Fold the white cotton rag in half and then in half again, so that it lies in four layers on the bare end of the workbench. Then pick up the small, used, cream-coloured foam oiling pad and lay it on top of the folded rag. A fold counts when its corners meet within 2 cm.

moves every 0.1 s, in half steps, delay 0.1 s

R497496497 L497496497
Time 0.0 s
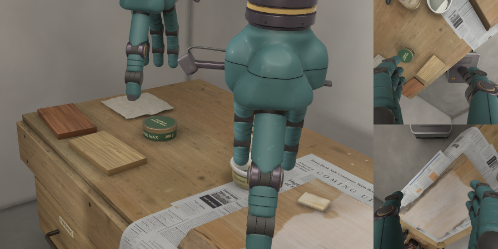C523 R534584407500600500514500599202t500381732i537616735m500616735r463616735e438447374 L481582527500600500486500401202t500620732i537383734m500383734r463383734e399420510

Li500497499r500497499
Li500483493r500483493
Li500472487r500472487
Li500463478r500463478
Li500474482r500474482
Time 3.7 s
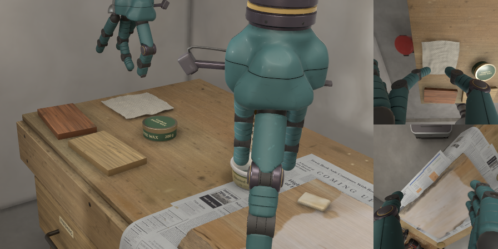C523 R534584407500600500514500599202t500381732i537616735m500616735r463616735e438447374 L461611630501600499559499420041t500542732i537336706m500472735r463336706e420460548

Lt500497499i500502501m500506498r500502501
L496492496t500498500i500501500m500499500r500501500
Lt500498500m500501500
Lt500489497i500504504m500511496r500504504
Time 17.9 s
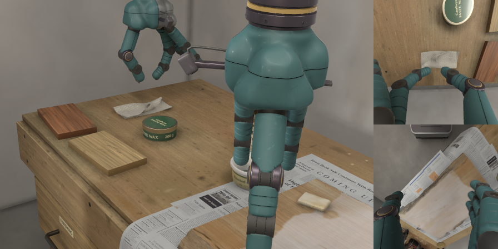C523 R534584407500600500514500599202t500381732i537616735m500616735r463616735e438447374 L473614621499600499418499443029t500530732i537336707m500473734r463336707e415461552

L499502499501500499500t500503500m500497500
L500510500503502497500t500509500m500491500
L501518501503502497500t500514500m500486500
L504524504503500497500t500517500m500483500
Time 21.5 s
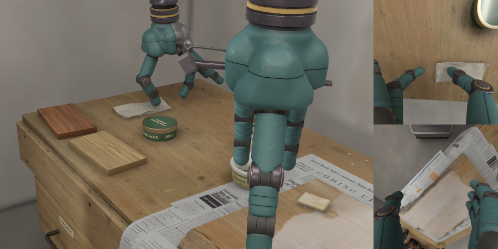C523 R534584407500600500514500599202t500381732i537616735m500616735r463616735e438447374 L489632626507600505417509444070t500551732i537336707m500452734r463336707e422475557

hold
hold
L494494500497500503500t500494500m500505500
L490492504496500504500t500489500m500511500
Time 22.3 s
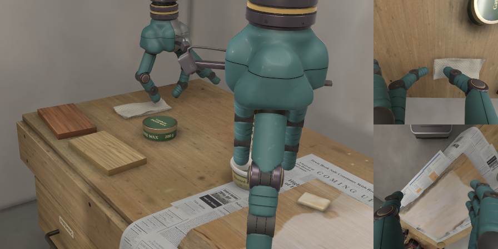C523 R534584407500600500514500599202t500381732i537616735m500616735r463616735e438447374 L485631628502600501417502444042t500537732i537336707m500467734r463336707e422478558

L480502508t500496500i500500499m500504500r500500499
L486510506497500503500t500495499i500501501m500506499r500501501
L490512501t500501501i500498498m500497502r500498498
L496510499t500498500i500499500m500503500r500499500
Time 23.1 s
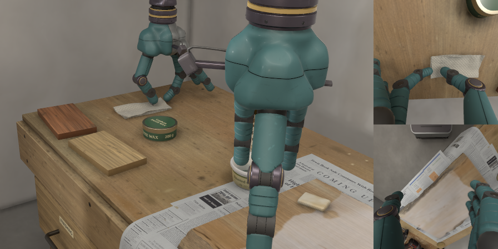C523 R534584407500600500514500599202t500381732i537616735m500616735r463616735e438447374 L482635630499600499417499444027t500530731i537337708m500475734r463337708e423483560

Lt500502501
hold
L497496497m500499500
L497498497
L497502497
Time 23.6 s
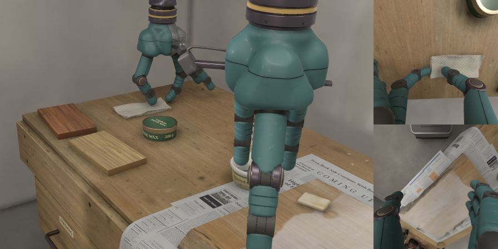C523 R534584407500600500514500599202t500381732i537616735m500616735r463616735e438447374 L482635629499600499417499444033t500532732i537336706m500470735r463336706e423483560

L499504499
L497504500
L499502499
L497504497
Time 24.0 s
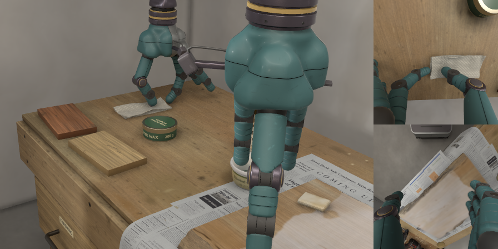C523 R534584407500600500514500599202t500381732i537616735m500616735r463616735e438447374 L482636630499600499417499444034t500532732i537336706m500470735r463336706e423484560

hold
Lt500498500m500503500
Lt500496500m500505500
Lm500505500
Lt500496500m500505500
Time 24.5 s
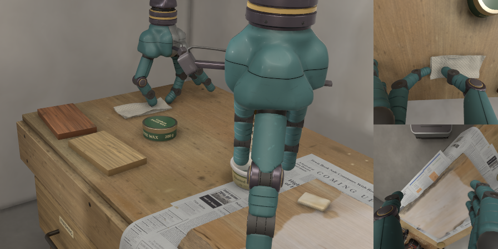C523 R534584407500600500514500599202t500381732i537616735m500616735r463616735e438447374 L482636630499600499417498444030t500531732i537336706m500473735r463336706e424485560

Lt500496500m500505500
Lt500496501m500505500
Lt500496501m500505500
Lt500501500m500506500
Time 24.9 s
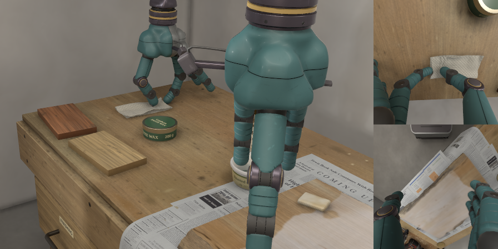C523 R534584407500600500514500599202t500381732i537616735m500616735r463616735e438447374 L482636630499600499417498444020t500527732i537336706m500478735r463336706e424485560

Lm500506500
Lm500506500
Lm500506500
Lm500506500
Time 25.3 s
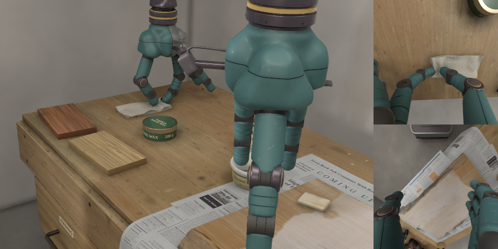C523 R534584407500600500514500599202t500381732i537616735m500616735r463616735e438447374 L482636630499600499417498444014t500527731i537336706m500485735r463336706e424485560

Lm500506500
Lm500506499
Lt500498500i500501501m500505498r500501501
Lt500491497i500507506m500514493r500507506
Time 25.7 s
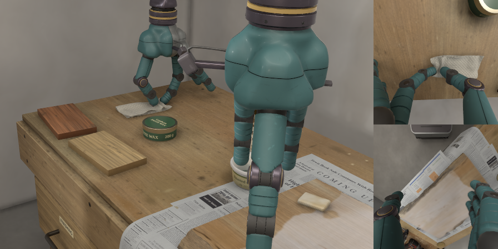C523 R534584407500600500514500599202t500381732i537616735m500616735r463616735e438447374 L483636630499600499417499444010t500528731i537336706m500490735r463336706e423484560

Lt500485495i500510508m500523489r500510508
Lt500484494i500510508m500522488r500510508
Li500510508m500519490r500510508
Li500510507r500510507
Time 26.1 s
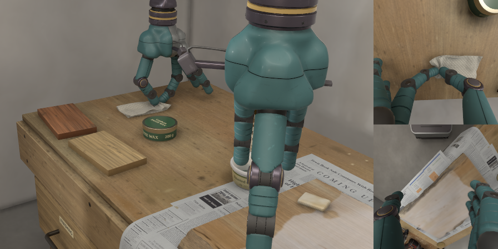C523 R534584407500600500514500599202t500381732i537616735m500616735r463616735e438447374 L482637630499600499417499444000t500524730i537345714m500498732r463345714e423484560

L497504497i500511507r500511507
Li500511507r500511507
Li500511506r500511506
Li500511506r500511506
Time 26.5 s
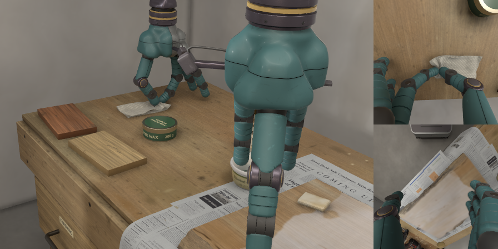C523 R534584407500600500514500599202t500381732i537616735m500616735r463616735e438447374 L482637630499600499417498444000t500524730i537358723m500498732r463358723e424485560

Li500511506r500511506
L497494497500500500500i500509505r500509505
L494490494i500508504r500508504
L492484494501500499500m500520490
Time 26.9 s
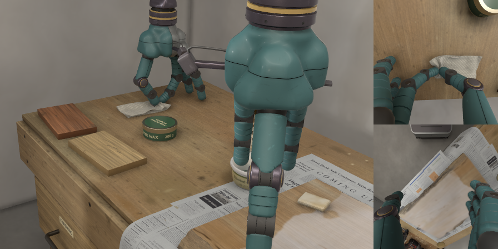C523 R534584407500600500514500599202t500381732i537616735m500616735r463616735e438447374 L482636630499600499417498444000t500524730i537371730m500498732r463371730e424485560

L489476491
L490468493
L492468491t500486495
L492474494
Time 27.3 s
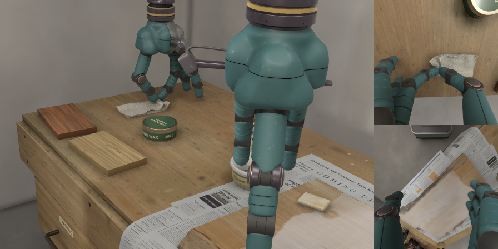C523 R534584407500600500514500599202t500381732i537616735m500616735r463616735e438447374 L481632628499600500417499444000t500524730i537376732m500498732r463376732e422478559

L494482497
hold
L499496499
hold
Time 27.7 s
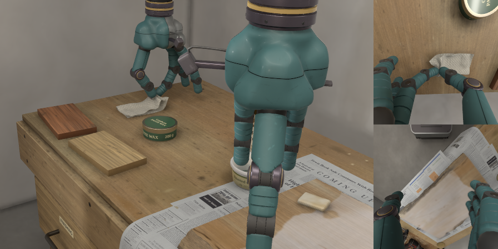C523 R534584407500600500514500599202t500381732i537616735m500616735r463616735e438447374 L480630628499600499417499444000t500524730i537376732m500498732r463376732e421477558

hold
hold
L482480487
L466466477
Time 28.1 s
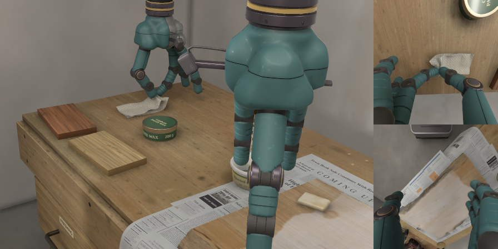C523 R534584407500600500514500599202t500381732i537616735m500616735r463616735e438447374 L479629627499600499417498444000t500524730i537376732m500498732r463376732e420476558

L455464468
L447476463
L442494461
L444506463
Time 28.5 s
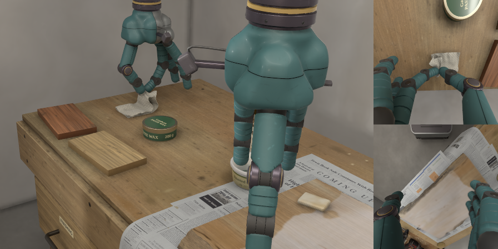C523 R534584407500600500514500599202t500381732i537616735m500616735r463616735e438447374 L470624621500600500417500444000t500524730i537376732m500498732r463376732e416466555

L449518466
L458522471
L470526479
L483522489
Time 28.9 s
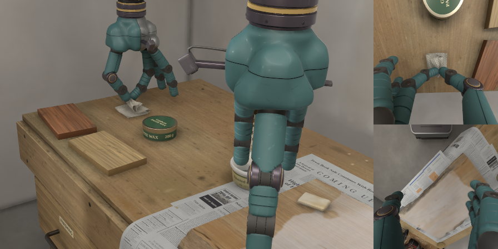C523 R534584407500600500514500599202t500381732i537616735m500616735r463616735e438447374 L460630614500600500417500444000t500524730i537376732m500498732r463376732e412461554

L492512494
hold
hold
hold
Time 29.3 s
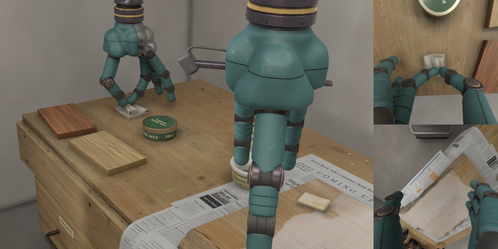C523 R534584407500600500514500599202t500381732i537616735m500616735r463616735e438447374 L459632614499600499417499444000t500524730i537376732m500498732r463376732e412462555

hold
Lt500488496i500495498m500515492r500495498
Lt500498499i500480489m500496498r500480489
Lt500508501i500478488m500477502r500478488
Lt500511502i500473483m500472503r500473483
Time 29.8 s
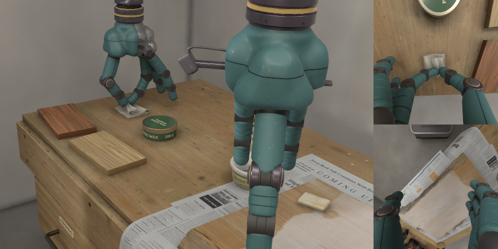C523 R534584407500600500514500599202t500381732i537616735m500616735r463616735e438447374 L459632614499600499417499444004t500524730i537359724m500491731r463359724e412462555

Lt500511502i500477483m500475504r500477483
Lt500506501m500489501
hold
hold
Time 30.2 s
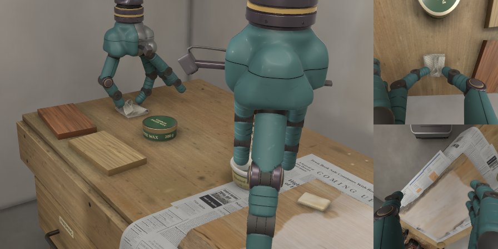C523 R534584407500600500514500599202t500381732i537616735m500616735r463616735e438447374 L459632614499600499417499444037t500534732i537338708m500468735r463338708e412462555

L497486497i500499499r500499499
L497472497
L499456499
L497444497
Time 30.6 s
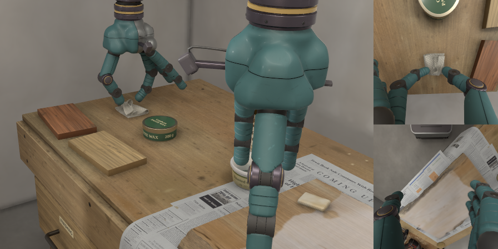C523 R534584407500600500514500599202t500381732i537616735m500616735r463616735e438447374 L459629614499600499417499444038t500534732i537336707m500468734r463336707e411460554

L499438499t500504500m500495500
L500436500
L504446504t500504500
L508460506
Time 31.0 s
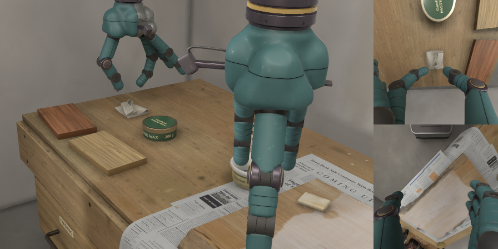C523 R534584407500600500514500599202t500381732i537616735m500616735r463616735e438447374 L460615614500600500417500444046t500538732i537336707m500464734r463336707e408452550

L507478504
hold
hold
L496496499
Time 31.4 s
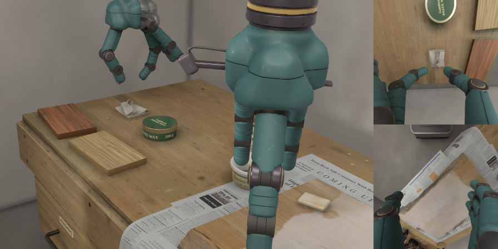C523 R534584407500600500514500599202t500381732i537616735m500616735r463616735e438447374 L461613615499600499417499444047t500539732i537336707m500464734r463336707e408452549

hold
hold
L494506500t500501500m500499500
L490520501
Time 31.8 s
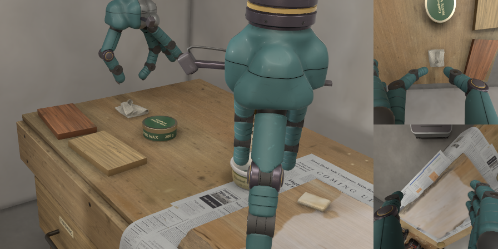C523 R534584407500600500514500599202t500381732i537616735m500616735r463616735e438447374 L461613615499600499417499444047t500539732i537336707m500464734r463336707e408452549

L484536507m500499500
L482544510
L483548508
L486548506
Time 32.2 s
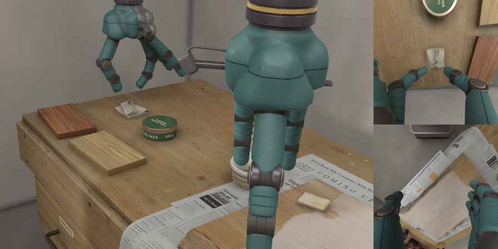C523 R534584407500600500514500599202t500381732i537616735m500616735r463616735e438447374 L458623617499600499417498444049t500540732i537336707m500463735r463336707e409458554

L490540504
L494534500
L497524500
L494516497t500498500m500502500
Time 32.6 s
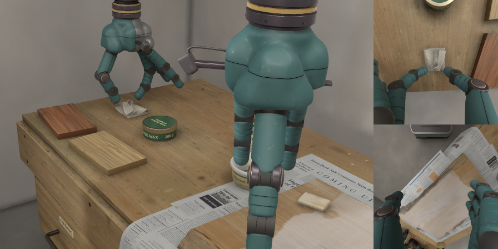C523 R534584407500600500514500599202t500381732i537616735m500616735r463616735e438447374 L457632618499600499417498444049t500540732i537336707m500463735r463336707e411463556

L493504496t500496499i500502502m500505499r500501501
L492498494t500497500i500499500m500502500r500499500
L490494493t500497499i500500501m500503499r500500501
L490494490t500492498i500506505m500510497r500506506
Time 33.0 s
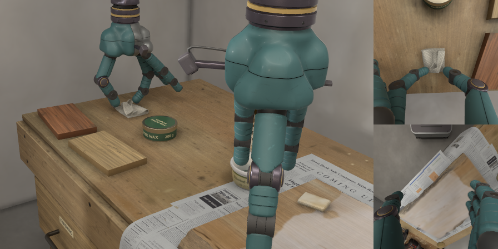C523 R534584407500600500514500599202t500381732i537616735m500616735r463616735e438447374 L456633617499600499417499444043t500537732i537335706m500465734r463335706e411463556

L489492489t500496500i500500499m500504500r500501500
L492492489t500497500i500501500m500503500r500501501
L494490489t500501501i500496497m500497502r500496497
L496492484t500497500m500502501
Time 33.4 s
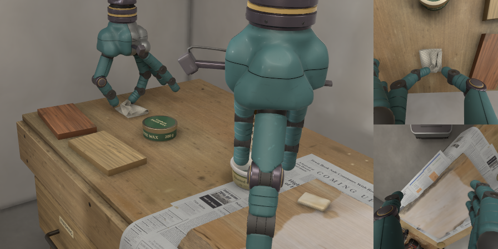C523 R534584407500600500514500599202t500381732i537616735m500616735r463616735e438447374 L454632615499600499417499444034t500533731i537337708m500470734r463337707e410461555

L497492486t500499500m500500501
L499492487t500494498i500504503m500509497r500502502
L497494491t500501500i500501500m500501500r500498498
Lt500495499i500502501m500509498r500500499
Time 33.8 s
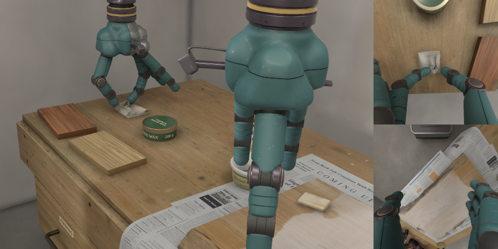C523 R534584407500600500514500599202t500381732i537616735m500616735r463616735e438447374 L454631613499600499418499443027t500530731i537338709m500475733r463339710e410460554

Lt500501501i500497498m500498501r500497497
Lt500497500i500500501m500505499r500497497
Lt500501501i500499499m500496501r500494494
Lm500498502
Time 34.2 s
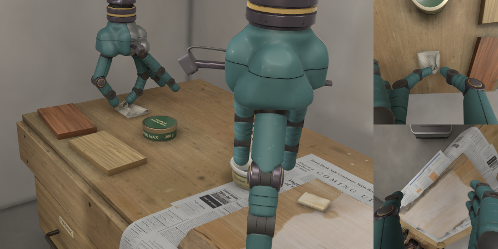C523 R534584407500600500514500599202t500381732i537616735m500616735r463616735e438447374 L454632613499600499417499444023t500528731i537336707m500477733r463342712e410460554

L494496497m500499501
L490498496t500496499i500499499m500507498r500496497
L490500496t500497500i500494495m500503500r500493494
L492500497t500496501m500503501
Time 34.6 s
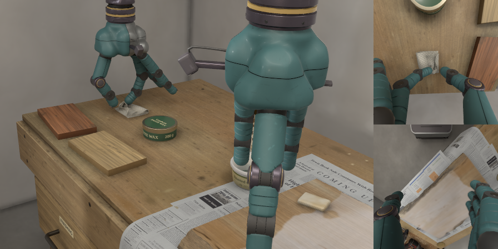C523 R534584407500600500514500599202t500381732i537616735m500616735r463616735e438447374 L453632613499600499417499444021t500528731i537343713m500479733r463341712e410459554

L492498494t500497501
L489496491t500500501m500500501
Lt500494498i500501500m500510497r500502501
L494496497t500498500i500498498m500501500r500499499
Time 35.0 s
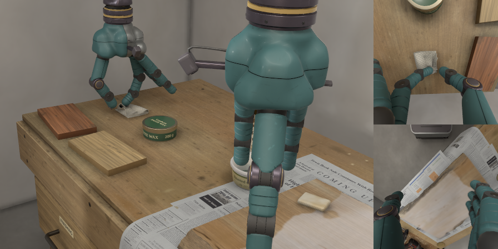C523 R534584407500600500514500599202t500381732i537616735m500616735r463616735e438447374 L452632612499600499417499444017t500525732i537338708m500479735r463336707e409459554

Lt500498500i500496496
Li500494494r500498498
Li500494495
Li500494494
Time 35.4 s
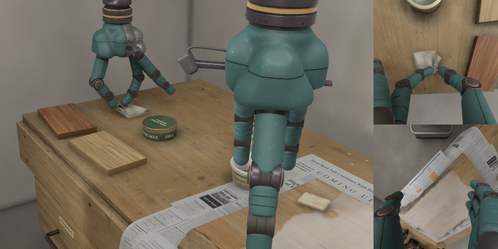C523 R534584407500600500514500599202t500381732i537616735m500616735r463616735e438447374 L452632612499600499417499444013t500523732i537340711m500481735r463336707e409459554

Lt500496500i500496496m500504500
L499498499t500495500m500505500
L501500501t500495500m500506500
L501500501t500495500m500506500
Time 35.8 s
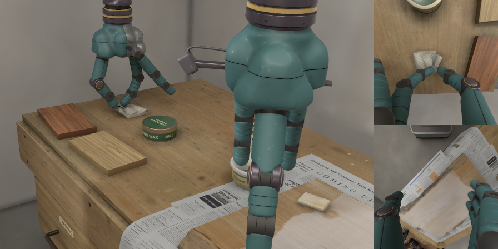C523 R534584407500600500514500599202t500381732i537616735m500616735r463616735e438447374 L452633612499600499417499444005t500518732i537341711m500485735r463336706e409459555

L501498501t500495500m500506500
Lt500495500m500506500
Lt500495500m500506500
Lt500494500m500507499
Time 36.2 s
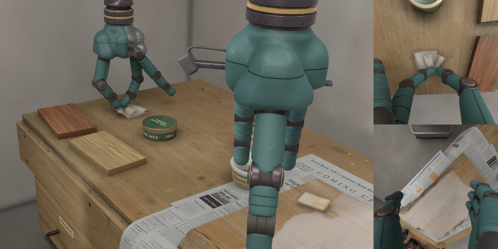C523 R534584407500600500514500599202t500381732i537616735m500616735r463616735e438447374 L452633612499600499417499444000t500515733i537341712m500489737r463336706e409460555

Lt500497499m500506498
Lt500493497i500497497m500512495r500504504
Lt500489495i500502502m500518492r500510508
Lt500488495i500507506m500520491r500510508
L499490499i500509507r500510508
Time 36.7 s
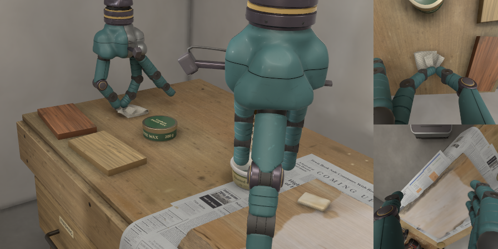C523 R534584407500600500514500599202t500381732i537616735m500616735r463616735e438447374 L452633612499600499417499444000t500514733i537345715m500489737r463344713e409460555

L501478501i500510507r500510507
L504468504i500507505r500511507
L506466509i500503502r500511507
L508470511r500511507
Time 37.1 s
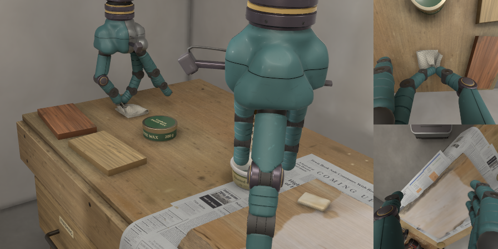C523 R534584407500600500514500599202t500381732i537616735m500616735r463616735e438447374 L453628613499600499417499444000t500514733i537359725m500489737r463357722e409457554

L510472513i500499499r500511506
L508480509r500511506
Lr500511505
Lr500509504
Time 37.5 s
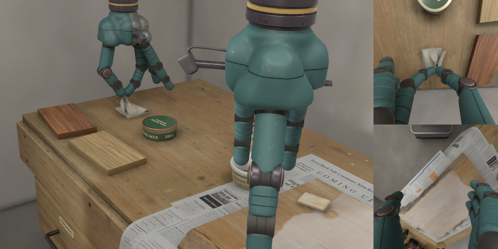C523 R534584407500600500514500599202t500381732i537616735m500616735r463616735e438447374 L456625616499600499417499444000t500514733i537363728m500489737r463369729e409457553

L496496499
hold
hold
hold
L503486506
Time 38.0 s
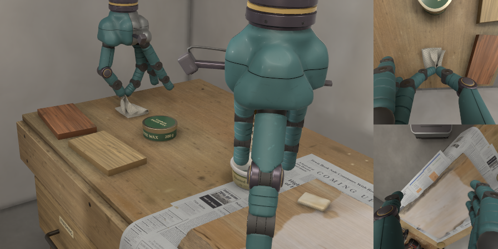C523 R534584407500600500514500599202t500381732i537616735m500616735r463616735e438447374 L455625616499600499417499444000t500514733i537364728m500489737r463376732e408457553

L508478514
L513474518
L515478519
L514484517
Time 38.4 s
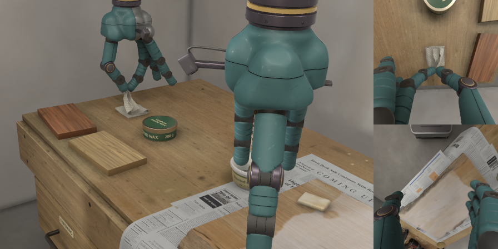C523 R534584407500600500514500599202t500381732i537616735m500616735r463616735e438447374 L458621620499600499417499444000t500514733i537364728m500489737r463376732e409458553

L513488516
hold
L501496501
hold
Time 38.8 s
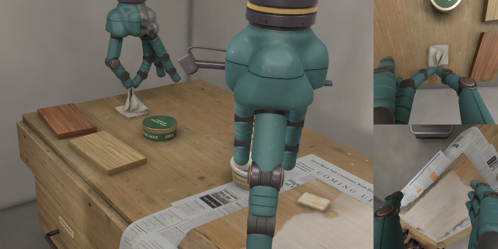C523 R534584407500600500514500599202t500381732i537616735m500616735r463616735e438447374 L460620622499600499417498444000t500514733i537364728m500489737r463376732e410459554

hold
hold
hold
hold
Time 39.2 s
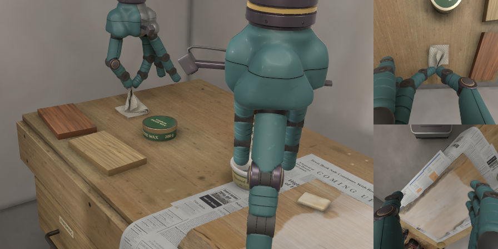C523 R534584407500600500514500599202t500381732i537616735m500616735r463616735e438447374 L460620622499600499417499444000t500514733i537364728m500489737r463376732e410459554

L483502494
L469512491
L462520487
L462524484
